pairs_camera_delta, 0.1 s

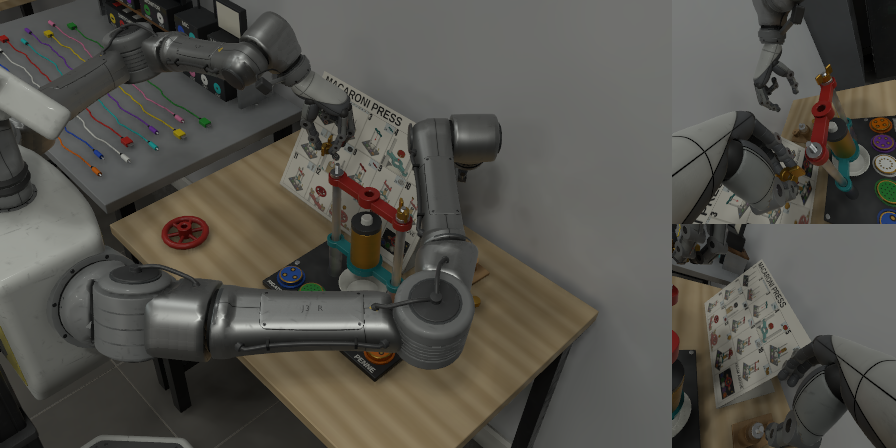R 205 -59 1333, -2 74 67, 5 -67 74, 56, tips 13 15 133, 25 87 135, 7 87 135, -11 44 71. L -17 -153 1356, -2 74 67, -99 -10 8, 12, tips 16 -34 133, 26 -62 135, 6 -63 135, -11 -47 60. Base. Camera 1869, 2 -74 -67

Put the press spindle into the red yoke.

R: position x=+21 y=+31 z=+37 rotation rx=+0.1 ry=-5.2 rz=-5.3 grip=+1 thumb thumb_x=+0 thumb_y=+1 thumb_z=+0 index index_x=+0 index_y=+1 index_z=+0 middle middle_x=+0 middle_y=+0 middle_z=+0 ring ring_x=+0 ring_y=+0 ring_z=+0 | L: position x=+16 y=+0 z=-42 rotation rx=+0.2 ry=-5.2 rz=-5.3 grip=-12 thumb thumb_x=-4 thumb_y=-19 thumb_z=-7 index index_x=-2 index_y=+11 index_z=-4 middle middle_x=+0 middle_y=+8 middle_z=-3 ring ring_x=+0 ring_y=+0 ring_z=+0 | base forward=+0 left=+0 turn_left=+0.0
